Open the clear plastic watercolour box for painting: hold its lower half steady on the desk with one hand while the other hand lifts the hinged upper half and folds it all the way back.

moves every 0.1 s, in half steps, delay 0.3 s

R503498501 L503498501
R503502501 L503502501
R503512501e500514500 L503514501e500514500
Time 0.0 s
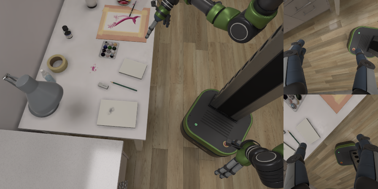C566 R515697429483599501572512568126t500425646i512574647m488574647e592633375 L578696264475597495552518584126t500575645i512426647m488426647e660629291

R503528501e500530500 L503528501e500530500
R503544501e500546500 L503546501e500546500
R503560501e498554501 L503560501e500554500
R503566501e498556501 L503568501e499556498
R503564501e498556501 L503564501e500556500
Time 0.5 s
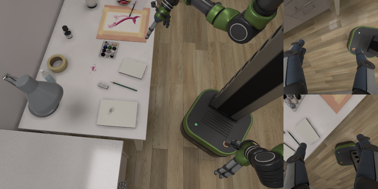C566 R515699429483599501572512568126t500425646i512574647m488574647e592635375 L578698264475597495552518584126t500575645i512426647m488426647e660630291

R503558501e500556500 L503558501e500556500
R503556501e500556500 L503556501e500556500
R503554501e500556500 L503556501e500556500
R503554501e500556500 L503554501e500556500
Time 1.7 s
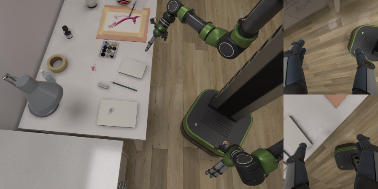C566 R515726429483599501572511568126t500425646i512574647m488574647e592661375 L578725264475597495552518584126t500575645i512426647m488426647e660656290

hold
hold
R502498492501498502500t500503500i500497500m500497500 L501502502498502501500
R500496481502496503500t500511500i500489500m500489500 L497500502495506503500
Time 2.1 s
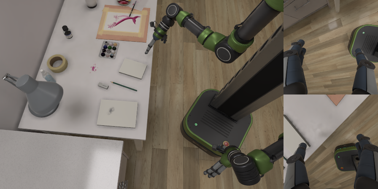C566 R515731429483599501572511568126t500425646i512574647m488574647e592668375 L578730264475597495552518584126t500575645i512426647m488426647e660663290

R497494459504492507500t500512500i500488500m500488500 L489500505490514507500
R496492438507488510500t500511500i500489500m500489500 L480500506487522509500
R493490416510482512500t500502500i500499500m500499500 L474500508482530512500
R490488401513478516500t500512501i500491501m500491501 L468500509480534513500
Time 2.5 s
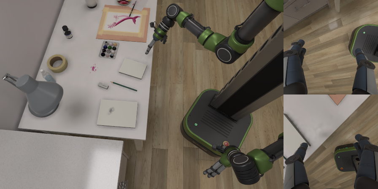C566 R515731427483598502572512569118t500431646i512567647m488567647e593668374 L578730264474596494553519583126t500575645i512426647m488426647e660663291

R489488392514478517500t500501500i500499500m500499500 L467500507477536515500
R490488390512476518500t500513501i500490501m500490501 L465500509477538515500
R489490388512476518500t500498499i500501499m500501499 L465498509475538516500
R489492388511476517500t500506500i500496500m500496500 L466498510475538516500
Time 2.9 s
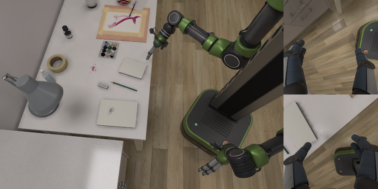C566 R513729412475597506563512577097t500443647i512557648m488557648e601668365 L572731265466593489565532569126t500575645i512426647m488426647e659663292

R491494387511476517500t500494499i500503499m500503499 L465498509475538516500
R491494387512476518500t500496499 L465498509477540515500
R491496387512476518500 L465498509477540515500
R489498388512476518500 L467500507477540515500
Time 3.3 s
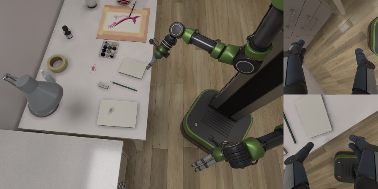C566 R510728395465593508551511585092t500446646i512555647m488555647e611667360 L566731266456588485574546549126t500575645i512426647m488426647e659664294

R490500390512476518500 L467500507475538516500
R490502390512476518500 L468500506475538516500
R490504390514476517500 L467498507477538515500
R490504390514476517500 L468498506477540515500
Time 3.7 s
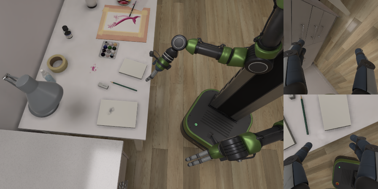C566 R508728379457590510540509591099t500441645i512557647m488557647e619665360 L561730267446583484578556529126t500575645i512426647m488426647e659664296

R490506390512476518500 L468498506477540515500
R489506388512476518500 L468500506477538515500
R489508388512476518500 L469498508475538516500
R489510388511476517500 L468498506475538516500
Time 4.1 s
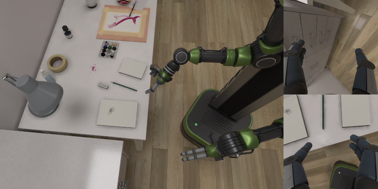C566 R506728362448584511528505596099t500441645i512557647m488557647e624664366 L555730268437576487576564505126t500575645i512426647m488426647e660664297

R489512388511476517500 L471498507474540515500
R488512391511476517500 L470498505475538514500
R491514398511476517500 L473498506477536513500
R491512410510480515500 L476498504479532511500
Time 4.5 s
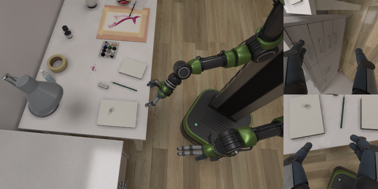C566 R503730342438578509514500599099t500441645i512557647m488557647e622665375 L549730269427568492568570477126t500575645i512426647m488426647e661664298

R495510429508484512500 L482498505485526510500
R496506450505488508500 L488498503488518508500
R500504471
hold
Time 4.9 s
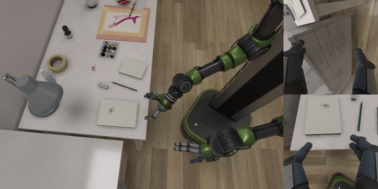C566 R501732328431572506504495600099t500441645i512557647m488557647e617666377 L545730270423563498559570459126t500575645i512426647m488426647e660664298

R501498494
hold
hold
hold
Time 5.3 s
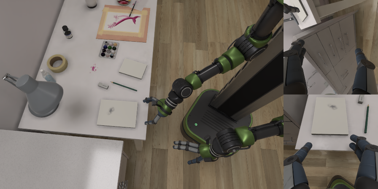C566 R501733323429570505500493600099t500441645i512557647m488557647e613666377 L544730270421561500554570453126t500575645i512426647m488426647e660664298

hold
hold
R504498502 L503498501
R504496502
L506498501
hold
L503498501
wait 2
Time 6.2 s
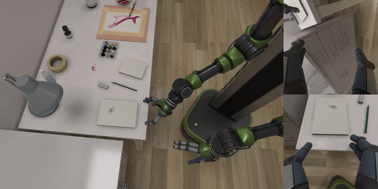C566 R501732323429570505500493600099t500441645i512557647m488557647e613666377 L544730270421561500554570453126t500575645i512426647m488426647e661664298

L503498501
hold
Re501508502 Le502508499
Re503514501 L503498501e503514501
Re504520502 Le503520501
Re504522502 Le503524501
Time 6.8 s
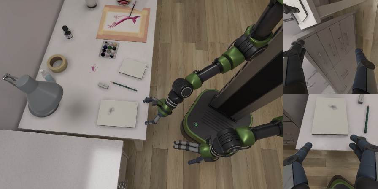C566 R501732323429570505500493600099t500441645i512557647m488557647e613666377 L544729270421561500554570453126t500575645i512426647m488426647e661664298

R503496501e505526504 L500496500e503528501
Re507530503 Le503534501
Re507536503 Le503538501
Re507540503 Le504542499
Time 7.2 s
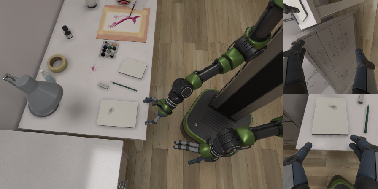C566 R501732323429570505500493600099t500441645i512557647m488557647e614670378 L544730270421561500554570453126t500575645i512426647m488426647e661668298

Re507542503 L503496501e503546501
Re507546503 Le503548501
Re504550502 Le503552501
Re504552502 Le500554500
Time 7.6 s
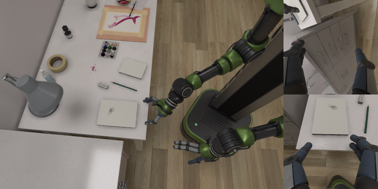C566 R501732323429570505500493600099t500441645i512557647m488557647e615675379 L544729270421561500554570453126t500575645i512426647m488426647e662674298

Re503554501 Le500556500
Re503556501 Le497556499
Re500558500 Le497556499
Re500558500 Le494556499
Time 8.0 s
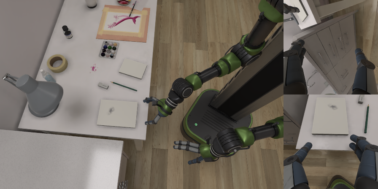C566 R501732323429570505500493600099t500441645i512557647m488557647e616681379 L544729270421561500554570453126t500575645i512426647m488426647e663680298

Re499558498 Le493556497
Re496558498 Le492556498
Re496560498 Le491556497
Re493560497 Le489556498
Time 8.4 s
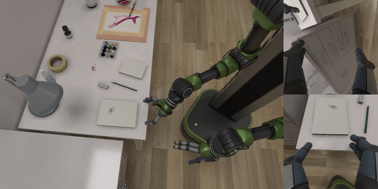C566 R501732323429570505500493600099t500441645i512557647m488557647e617692379 L544729270421561500554570453126t500575645i512426647m488426647e662691298

Re492560495 Le488554496
Re490560495 Le486554497
Re488560493 Le485554495
Re487562494 Le483554497
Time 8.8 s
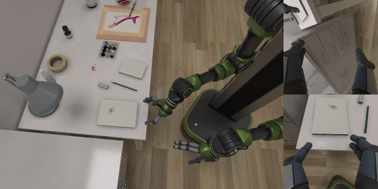C566 R501732323429570505500493600099t500441645i512557647m488557647e616702379 L544729270421561500554570453126t500575645i512426647m488426647e661700298

Re486562493 Le482554495
Re485562491 Le481552496
Re482562490 Le480552494
R501498502e481562489 L501500502e480550494
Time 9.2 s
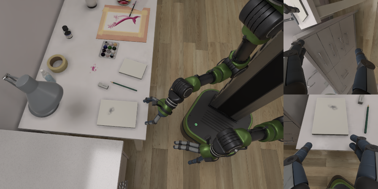C566 R501732323429570505500493600099t500441645i512557647m488557647e615711378 L544729270421561500554570453126t500575645i512426647m488426647e659709297

Re481558489 Le480546494
Re481550489 Le481540496
Re482542490 Le483534497
Re485536491 Le486528497
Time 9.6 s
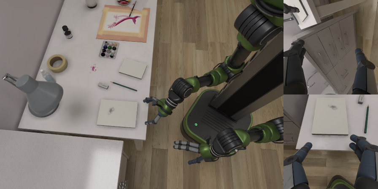C566 R501732323429570505500493600099t500441645i512557647m488557647e612721377 L544729270421561500554570453126t500575645i512426647m488426647e656717297

Re486532493 L503500501e488524496
Le489520498
R503500501
Re492514495 Le493510497
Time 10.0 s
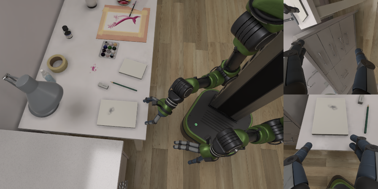C566 R501732324429570505500493600099t500441645i512557647m488557647e610727376 L544729270421561500554570453126t500575645i512426647m488426647e654722296

hold
hold
hold
hold
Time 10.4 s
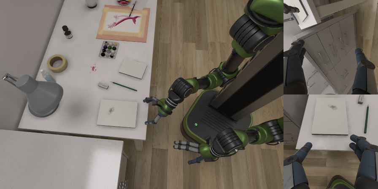C566 R501732324429570505500493600099t500441645i512557647m488557647e609729375 L544729270421561500554570453126t500575645i512426647m488426647e653723296

R493510497
R483522497
R472538497502502499500
R462548501
R456550502
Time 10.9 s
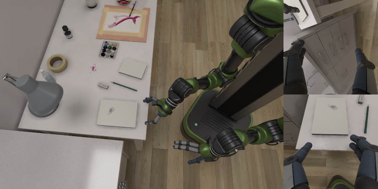C566 R501733323429570505500493600099t500441645i512557647m488557647e609730375 L544729270421561500554570453126t500575645i512426647m488426647e652724296

R457544504
R460530505
R462518504498500501500
R457510504
